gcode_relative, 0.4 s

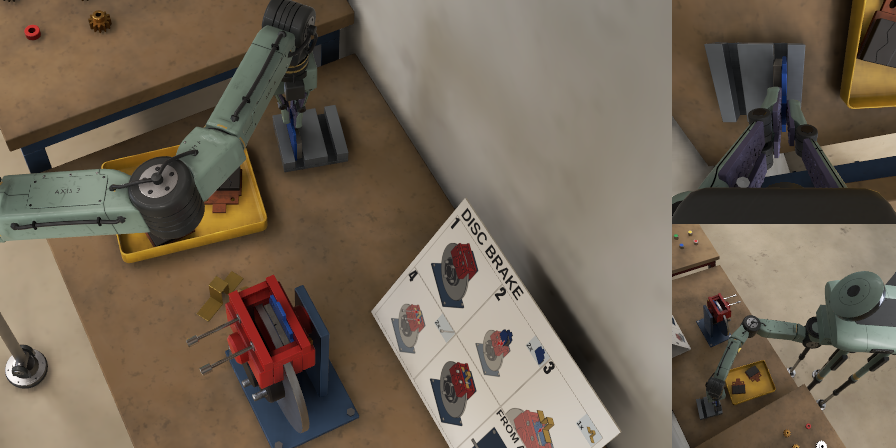R 732 328 102, 0 0 -100, -96 -28 0, 5. Base. Camera 857 -844 1722, -2 51 -86, 100 6 2

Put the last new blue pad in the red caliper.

G91 G1 X0.0 Y0.0 Z10.9 A0.0 B0.0 C0.0 S0.0
